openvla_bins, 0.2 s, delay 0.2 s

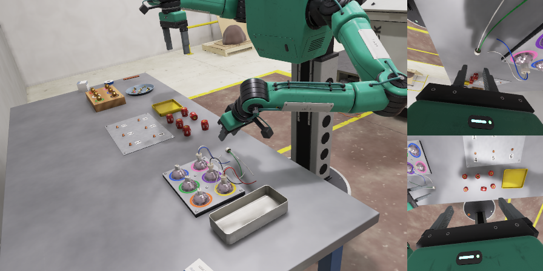R -91 -305 1086, 13 87 47, -56 -33 76, 110. L 77 -5 984, -26 47 84, -81 36 -46, 38. Camera 537, -13 -88 -47

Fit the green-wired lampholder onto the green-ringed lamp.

128 128 128 128 128 128 255 129 130 129 131 126 131 88
